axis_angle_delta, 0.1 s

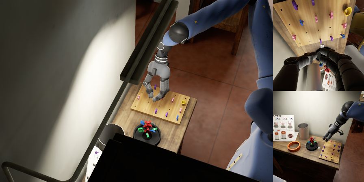R 612 -108 119, -7 41 -91, -98 11 13, 7, tips 0 -15 176, 15 14 178, -15 14 178. Camera 110 1013 1655, 30 -56 -78, -87 -49 2

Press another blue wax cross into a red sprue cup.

position: 2.2 -3.4 -1.6; rotation: 0.62 0.52 -0.58 15.5; gripper: 0.7; thumb: 0.0 0.0 0.0; index: 0.0 0.0 0.0; middle: 0.0 -0.1 0.0
